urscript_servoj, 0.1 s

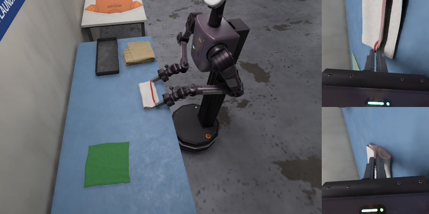R joints 3 40 -78 114 71 -34 -71, 409 -129 39, 89 -2 -45, -45 2 -89, 3. L joints -36 3 -22 117 22 -15 82, 426 124 33, 89 -2 -46, -45 1 -89, 4. Torso joints 757. Base. Camera 576 941 1105, -13 -59 -80, -98 21 0
servoj([0.0536, 0.6910, -1.3584, 1.9974, 1.2380, -0.5958, -1.2395]) # right
rq_move(247) # right
servoj([-0.6330, 0.0539, -0.3876, 2.0336, 0.3824, -0.2686, 1.4380]) # left
rq_move(245) # left
set_torso([0.757])
set_base([0.000, 0.000, 0.0000])

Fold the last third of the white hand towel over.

servoj([0.0551, 0.6950, -1.3553, 2.0089, 1.2386, -0.6021, -1.2460]) # right
rq_move(208) # right
servoj([-0.6306, 0.0516, -0.3895, 2.0408, 0.3853, -0.2780, 1.4318]) # left
rq_move(211) # left
set_base([0.000, 0.000, -0.0001])
